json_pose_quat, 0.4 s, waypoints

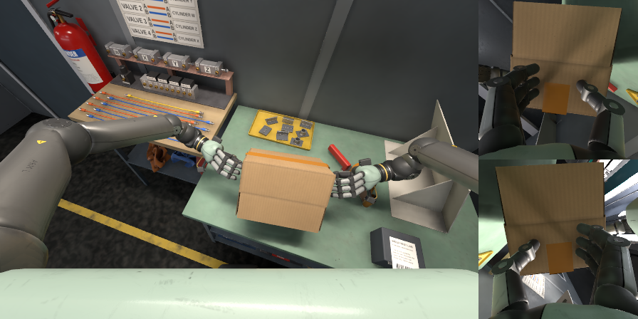R 424 -305 181, -12 96 -24, -76 7 65, 60, tips 0 -41 145, 23 37 146, 0 37 146, -23 37 146. L 483 1 183, -51 -83 -21, 70 -27 -66, 60, tips 0 39 144, 23 -38 147, 0 -38 147, -23 -40 146. Base. Head 0 55. Camera 129 -2 748, 57 0 -82, 0 -100 0
{"right": {"position": [0.424, -0.305, 0.181], "rotation": [0.217, -0.362, 0.697, 0.579], "gripper": 0.060, "thumb": [0.000, -0.041, 0.145], "index": [0.023, 0.037, 0.146], "middle": [0.000, 0.037, 0.146], "ring": [-0.023, 0.037, 0.146]}, "left": {"position": [0.483, 0.001, 0.183], "rotation": [0.088, 0.497, 0.599, -0.622], "gripper": 0.060, "thumb": [0.000, 0.039, 0.144], "index": [0.023, -0.038, 0.147], "middle": [0.000, -0.038, 0.147], "ring": [-0.023, -0.040, 0.146]}, "base": [0.000, 0.000, 0.000], "head": [0.000, 0.961]}

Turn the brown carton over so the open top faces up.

{"right": {"position": [0.424, -0.295, 0.181], "rotation": [0.146, -0.161, 0.700, 0.681], "gripper": 0.058, "thumb": [0.000, -0.039, 0.146], "ring": [-0.023, 0.039, 0.147]}, "left": {"position": [0.482, -0.009, 0.182], "rotation": [-0.001, 0.300, 0.652, -0.696], "gripper": 0.062, "thumb": [0.000, 0.042, 0.145], "middle": [0.000, -0.039, 0.147], "ring": [-0.023, -0.031, 0.147]}}
